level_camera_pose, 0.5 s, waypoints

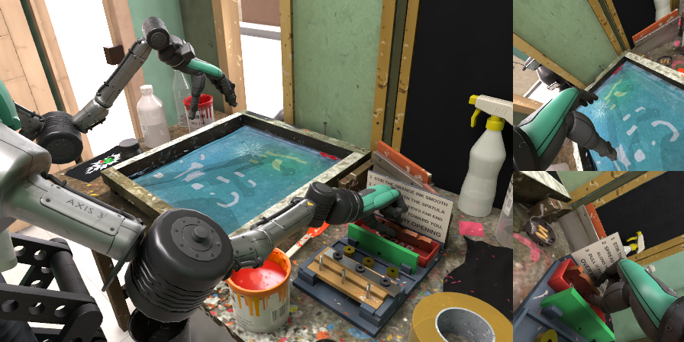R 247 536 655, 60 80 -3, 58 -41 70, 7, tips 16 32 124, 16 64 126, 7 44 67, -10 42 59, -22 40 53. L -132 363 929, 0 100 0, -81 0 -59, 96, tips 15 12 123, 21 -106 124, 4 -106 125, -13 -107 122, -28 -104 102. Base. Camera 597, -3 51 86, 100 7 0
R562634414560580497558459570007t500500500i500500500m500500500r500500500l500500500 L467591482500600500419500441096t500500500i500500500m500500500r500500500l500500500 B500500500

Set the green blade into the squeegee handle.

R556625408551585491562470573010t500497500i500501500m500500504r500498507l500499505
